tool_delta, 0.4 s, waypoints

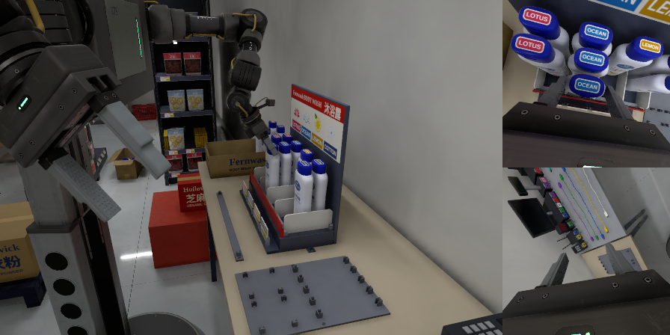R -118 132 280, 63 77 -14, -75 64 16, 70. L 64 370 1081, 50 86 12, 22 1 -98, 72. Base. Camera 607, -1 38 93, 100 1 0

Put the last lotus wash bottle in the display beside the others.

R500500500 L510490456 B500500500
